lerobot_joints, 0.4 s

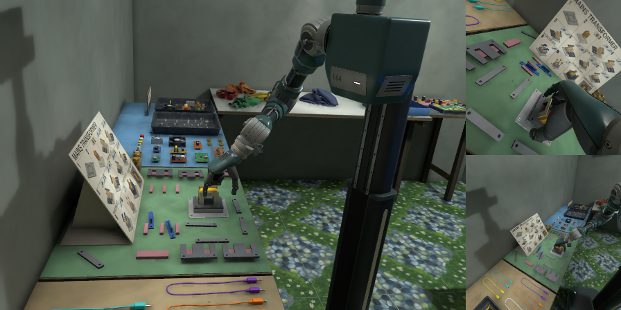R joints -16 43 -28 123 -7 -68 64, 353 -206 81, -1 -2 -100, 97 -26 -1, 52, tips 15 2 124, 15 95 125, 6 43 75, -10 40 66, -22 39 60. Torso joints 870. Base. Camera 897 803 644, -47 -81 -35, -88 48 7
{"j1.pos": -15.9, "j2.pos": 43.3, "j3.pos": -28.4, "j4.pos": 123.4, "j5.pos": -6.7, "j6.pos": -68.2, "j7.pos": 64.5, "grip.pos": 54, "thumb_x.pos": 14.9, "thumb_y.pos": 2.0, "thumb_z.pos": 124.1, "index_x.pos": 15.2, "index_y.pos": 95.0, "index_z.pos": 125.4, "middle_x.pos": 5.7, "middle_y.pos": 43.5, "middle_z.pos": 74.7, "ring_x.pos": -10.1, "ring_y.pos": 39.8, "ring_z.pos": 65.8, "little_x.pos": -21.5, "little_y.pos": 39.3, "little_z.pos": 59.9, "t1.pos": 869.8, "forward.pos": 0.0, "left.pos": 0.0, "turn_left.pos": 0.0}

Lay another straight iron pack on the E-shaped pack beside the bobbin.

{"j1.pos": -19.0, "j2.pos": 29.1, "j3.pos": -36.2, "j4.pos": 117.1, "j5.pos": -25.3, "j6.pos": -70.6, "j7.pos": 72.4, "grip.pos": 27, "thumb_x.pos": 16.4, "thumb_y.pos": 20.5, "thumb_z.pos": 106.2, "index_x.pos": 16.2, "index_y.pos": 75.0, "index_z.pos": 107.4, "middle_x.pos": 5.7, "middle_y.pos": 43.5, "middle_z.pos": 74.6, "ring_x.pos": -10.2, "ring_y.pos": 39.7, "ring_z.pos": 66.0, "little_x.pos": -21.4, "little_y.pos": 39.1, "little_z.pos": 59.5, "t1.pos": 869.6, "forward.pos": -0.1, "left.pos": 0.0, "turn_left.pos": 0.0}
